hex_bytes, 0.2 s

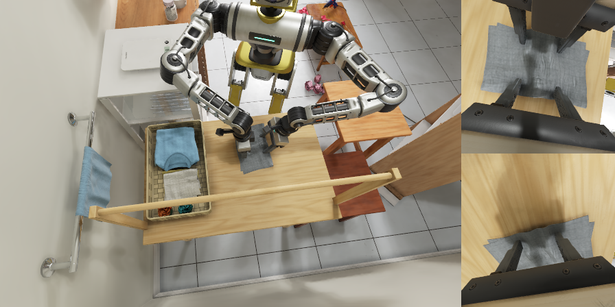R 54 870 393, 7 100 1, -13 0 99, 66. L 145 868 414, -43 90 -5, -12 0 99, 66. Base. Camera 885, 0 92 39, 100 0 0

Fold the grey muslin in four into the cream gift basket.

7F37EC8017FC8088046FC8027EC8007FA7FB8036EC800800800
